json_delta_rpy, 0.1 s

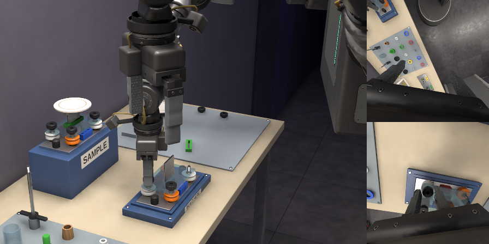R 514 -36 72, 0 0 -100, 16 -99 0, 32. L 419 360 400, 0 0 -100, -61 79 0, 110. Camera 267 1093 728, 13 -90 -41, -99 -15 1

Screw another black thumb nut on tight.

{"right": {"position": {"x": 0.1, "y": 0.1, "z": 0.4}, "rotation": {"roll": 0.0, "pitch": 0.0, "yaw": 12.9}}}
